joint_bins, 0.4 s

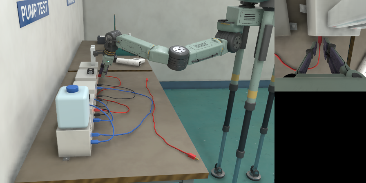R joints -43 81 77 77 95 76 -43, 903 -23 50, 29 -32 -90, 13 -92 37, 20. Torso joints 569. Base. Camera 668 1424 512, 2 -93 -36, -100 -3 2

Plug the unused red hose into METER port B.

106 129 123 168 120 134 138 42 128 128 128 128
